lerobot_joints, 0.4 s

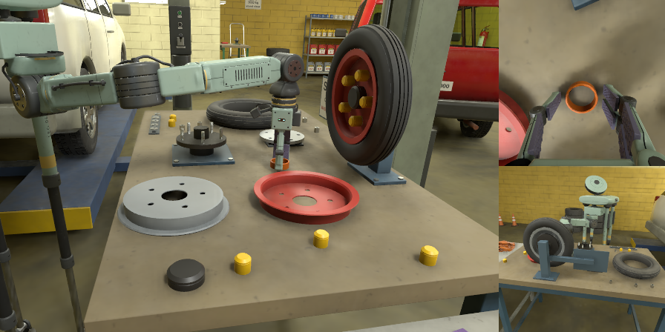R joints 28 100 -90 68 -82 94 -138, 851 73 21, 0 0 -100, 1 100 0, 70. Torso joints 618. Base. Camera 885 -872 357, -12 93 -35, 99 14 3
{"j1.pos": 27.8, "j2.pos": 99.6, "j3.pos": -89.5, "j4.pos": 68.3, "j5.pos": -81.5, "j6.pos": 94.1, "j7.pos": -138.3, "grip.pos": 59, "t1.pos": 618.2, "forward.pos": 0.0, "left.pos": 0.0, "turn_left.pos": 0.0}

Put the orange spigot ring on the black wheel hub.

{"j1.pos": 27.8, "j2.pos": 99.6, "j3.pos": -89.5, "j4.pos": 68.3, "j5.pos": -81.5, "j6.pos": 94.1, "j7.pos": -138.3, "grip.pos": 38, "t1.pos": 618.2, "forward.pos": 0.0, "left.pos": -0.2, "turn_left.pos": 0.0}
